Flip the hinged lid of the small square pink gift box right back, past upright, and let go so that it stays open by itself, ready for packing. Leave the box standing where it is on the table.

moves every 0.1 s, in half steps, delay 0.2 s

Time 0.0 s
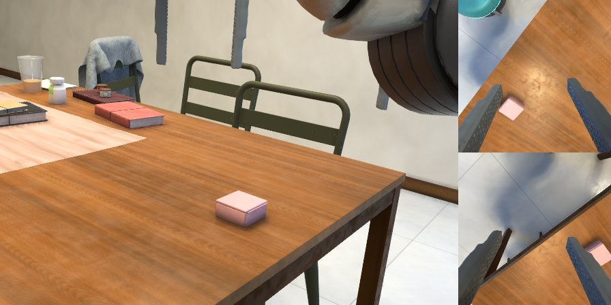C518 R571539426500600500401500487080e636489408 L493525399499600500401499487080e476470333

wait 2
L493502500501496498500
L480504500504490498500
L466506499505482496500
L454510498506476495500
L445518496508470493500e483532472
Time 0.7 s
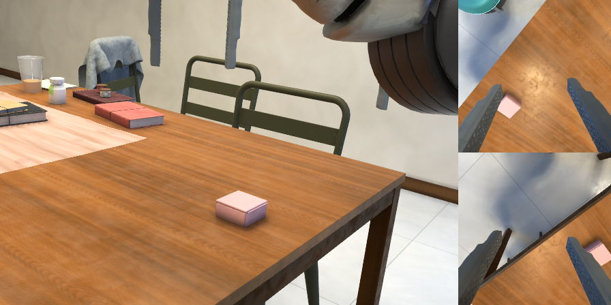C518 R571539426500600500401500487080e636489408 L489525398501600503402501480080e475473331

L438526495509466492500e482540468
L435536496509462489500e479554471
L435550496507460488500e478566476
L440564497505460486500e479576481
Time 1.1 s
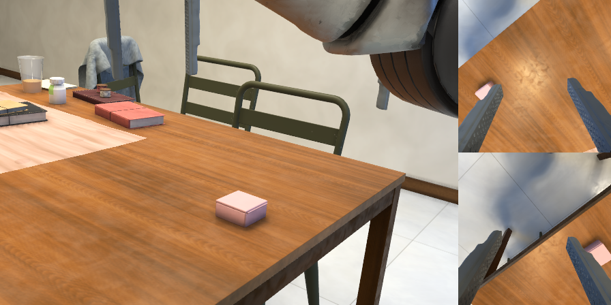C518 R571539426499600500401499487080e636489408 L476531398506599510411510456080e470482325

L449576501504460485500
L463590509501460483500e486590502
L478600519496464482500e493592515
L498606532495470484500e497590533
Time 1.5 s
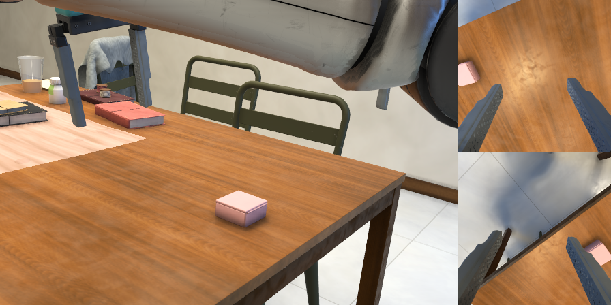C518 R571539426499600500401499487080e636489408 L465547398514598516429521433080e467500323

L517608543491474486500e506590545
L538602559490480490500e513580563
L553594569489486494500e520570576
L566580578491492498500e527558586
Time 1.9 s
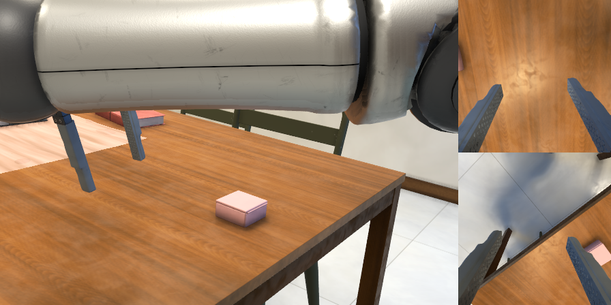C518 R571539426500600500401500487080e636489408 L469570407523597513446524419080e468519333

L575566583490496503500e533542591
L578548585493500510500e540530596
L577530587495504516500e544514594
L573516586497504520500e548500592
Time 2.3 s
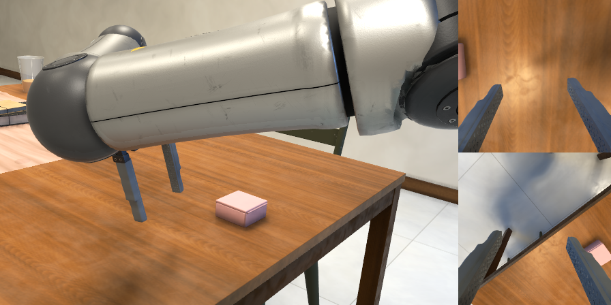C518 R571539426500600500401500487080e636489408 L484584424520598507449517416080e475529353

L565500583502506524500e548488585
L557488577505506526500e547480576
L549480570507506528500e546474568
L541474564508504526500e545472560
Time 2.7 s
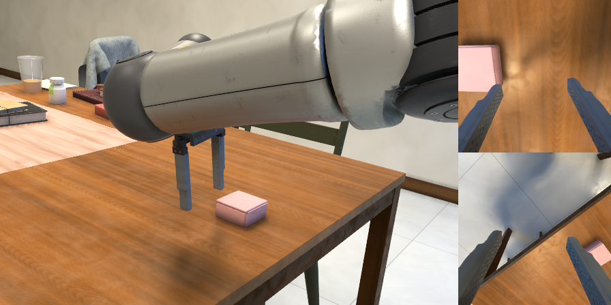C518 R571539426500600500401500487080e636489408 L498585442504600507443508418080e485527371

L533470556507504523500e541472549
L526470545509504522500e534474538
L518474536508502519500e528480529
L512478527506502512500e519484517
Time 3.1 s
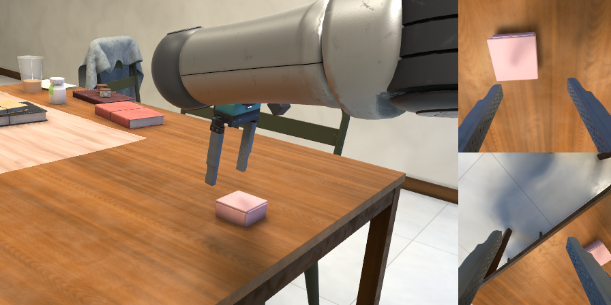C518 R571539426500600500401500487080e636489408 L506579454486598512440501420080e494521382

L508486516504502508500
hold
L502498501
hold
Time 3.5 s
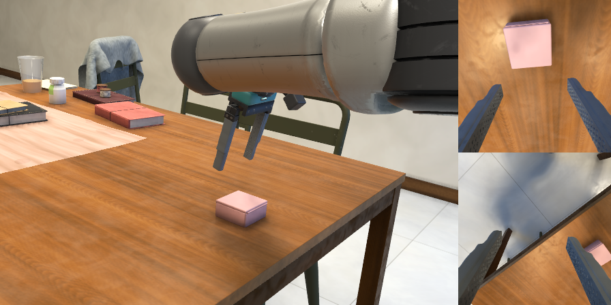C518 R571539426500600500401500487080e636489408 L508576458479597516439500421080e498519385

hold
R514494508 L495522506500500500497
R531488516 L490546510
R542482524 L489558511
R548478526 L490554513
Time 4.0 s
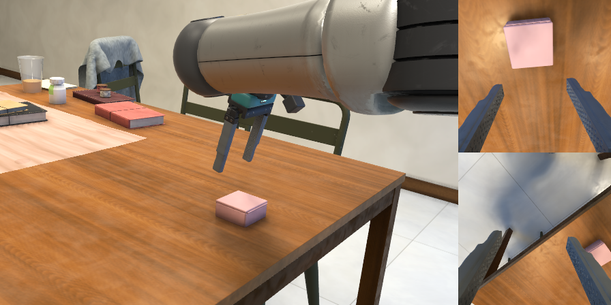C518 R574538428500600500401500487080e638489408 L507580459479597516439500421077e499521386

R553476530 L493542510501500498500
R557476531 L496532505
R555478530 L496524502
R551478529 L497522500
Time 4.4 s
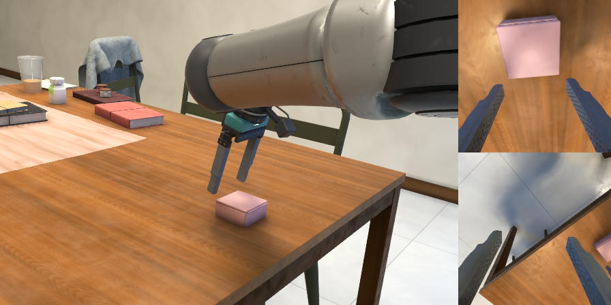C518 R585533434499600500401499487080e645488406 L505589461480597516439500421077e501525386

R543480526 L499514502
R535484520e517484491 L500508503
R521492511
hold
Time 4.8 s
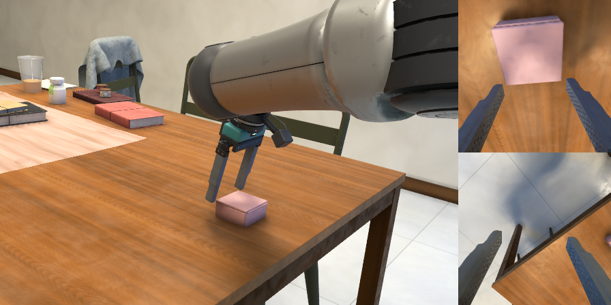C518 R595529440499600500401499487080e650486405 L505593462480597516439500421077e503526386

hold
hold
L498500499
L498502499499500502500
hold
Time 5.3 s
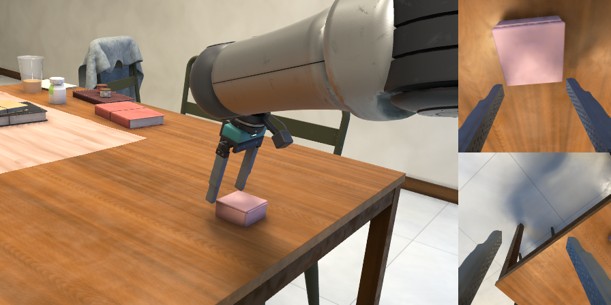C518 R596528440500600500401500487080e651486404 L505593462480597516439500421077e503526386

hold
hold
L500500500500500500497
L500500500500500500496
hold
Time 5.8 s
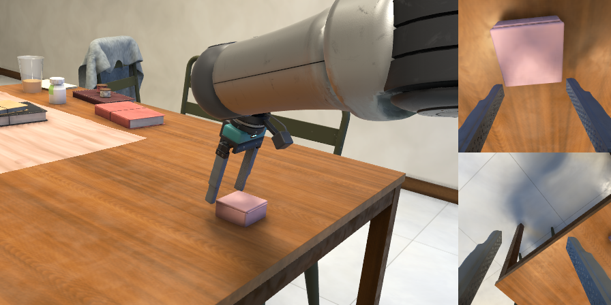C518 R595528440500600500401500487080e651486404 L505593462479597516439500421077e503526387

L500500500500500500497
hold
L500500500500500500497
hold
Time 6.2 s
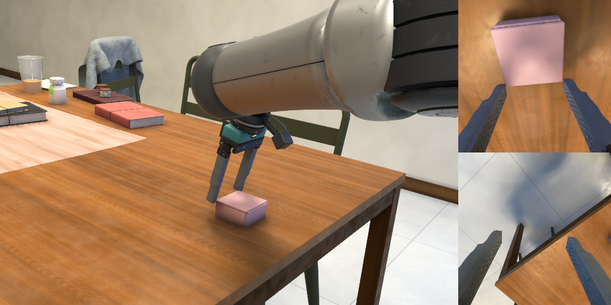C518 R596528440500600500401500487080e651486404 L505593462479597516439500421070e503526387

hold
L500498500500500500496
L500492500500500500509
L501484498
L504476498
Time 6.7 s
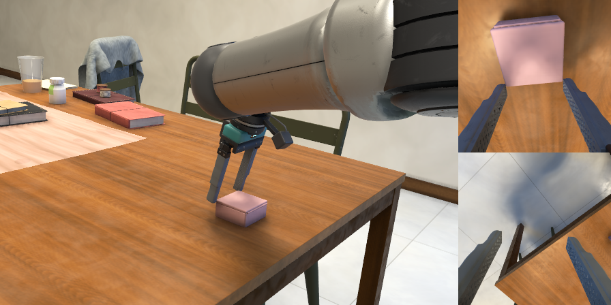C518 R595528440500600500401500487080e651486404 L505593462479597516439500421069e503526387

L505468496
L509466494
L511466489500500500509
L515468487505498506500
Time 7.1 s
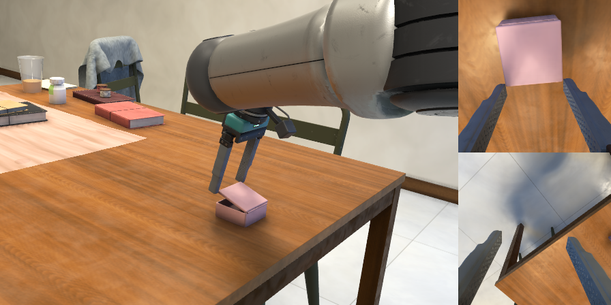C518 R596528440500600500401500487080e651486404 L506587461479597516439500421070e501524386

L515470487511498516500e480488490
L515476487516500522500
L515480487519500527500
L515484487523500530500
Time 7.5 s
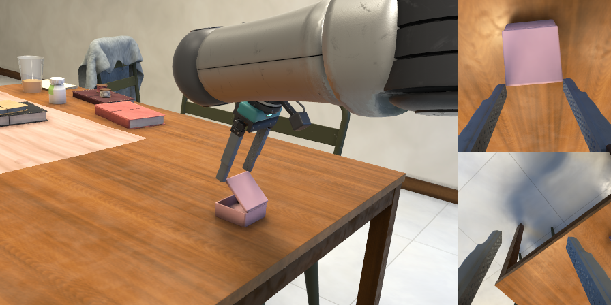C518 R596528440500600500401500487080e651486404 L509580458470593523439500421070e497522384

L517486488521500531500
L514488488521500531500
L517490488523500530500
L518492486523500530500
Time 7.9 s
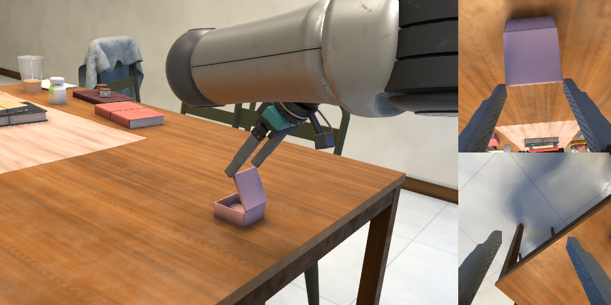C518 R596528440500600500401500487080e651486404 L513577455450578537439499421070e497523383

L518494486523500530500
L518496486521500529500
L518496486521500529500
L518498486523500530500e533516516
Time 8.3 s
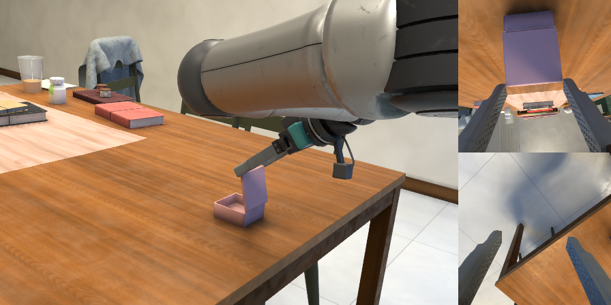C518 R595528440500600500401500487080e651486404 L517575452436558549439500421070e501527385

L518500486523500530500
L517500488519500525500
L513500490515498519500
L506500495509498512500
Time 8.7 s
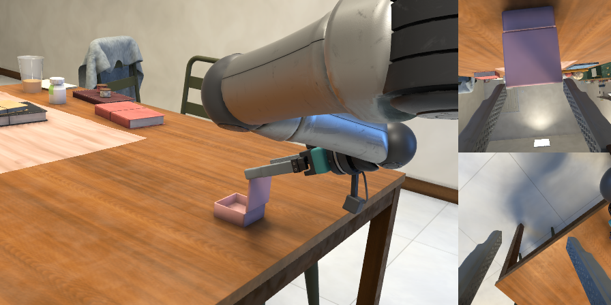C518 R596528440500600500401500487080e651486404 L521575449426535557439500421070e508531388

L504500498502500504500
L500500500
hold
hold
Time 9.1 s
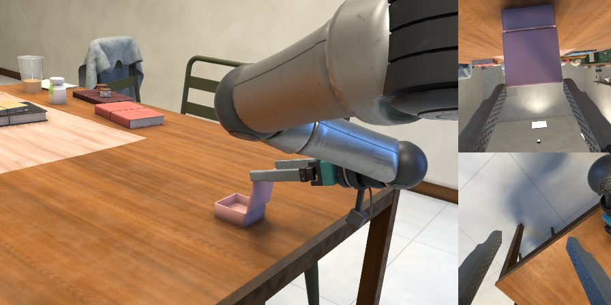C518 R595528440500600500401500487080e651486404 L522575448424529558439500421070e510532388

hold
L500500500500500500510
hold
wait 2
L505496496e507474513
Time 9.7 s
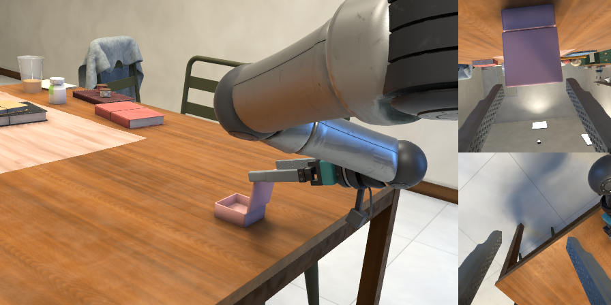C518 R596528440500600500401500487080e651486404 L522575449424530558439500421080e510532388

L514484491e520436530
L529468482e538402542
L540454470e557392541
L542446464e560394531
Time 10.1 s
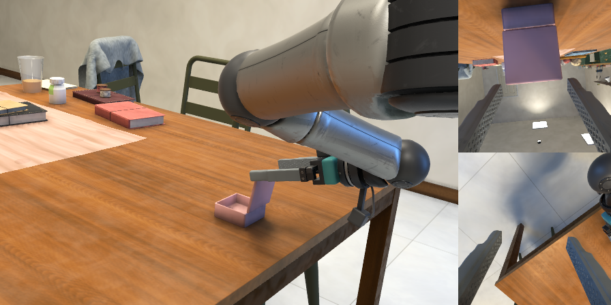C518 R595528440500600500401500487080e651486404 L524573447424529558439500421080e514520394

Re500500500 L541450466e557414518
L529464475500498500500e541444509
L514484488e520476503
hold
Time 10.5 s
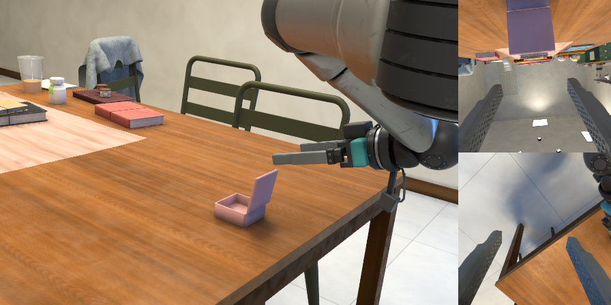C518 R596528440500600500401500487080e651486404 L533562440424529558439500421080e525502398

L500500500
hold
hold
hold
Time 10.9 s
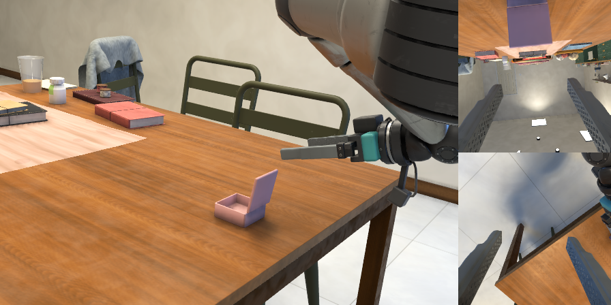C518 R596528440500600500401500487080e651486404 L533561439424529558439500420080e526502398

hold
hold
hold
hold
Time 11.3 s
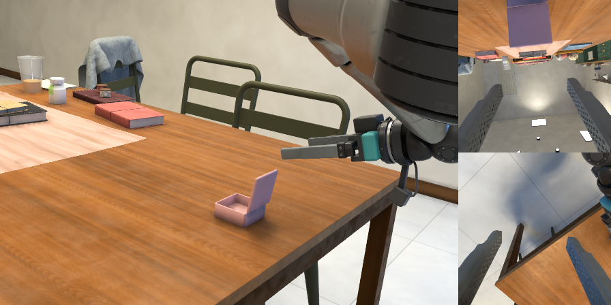C518 R596528440500600500401500487080e651486404 L533561439424529558439500420080e526502398

hold
hold
hold
hold
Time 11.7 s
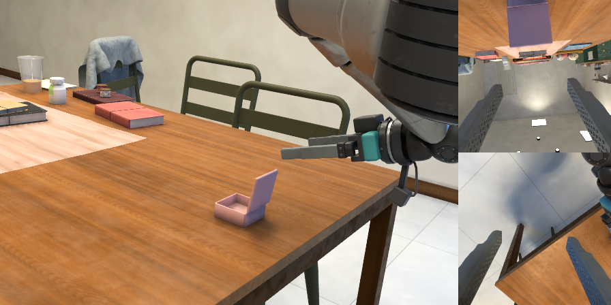C518 R596528440500600500401500487080e651486404 L533561440424529558439500420080e526502398

done
